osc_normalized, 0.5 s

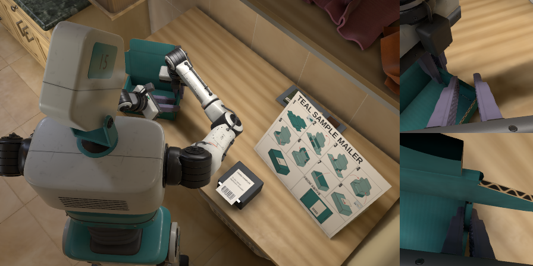R 541 -154 34, 11 -1 -99, -12 -99 0, 9. L 460 -142 82, 41 -63 -66, -84 -55 0, 26. Base. Camera -417 -262 1430, 49 1 -87, 6 -100 2

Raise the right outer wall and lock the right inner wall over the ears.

[0.000, 0.000, 0.000, 0.000, 0.000, 0.000, 0.89, 0.001, -0.001, 0.076, -0.002, -0.002, 0.007, 0.70, 0.000, 0.000, 0.000]
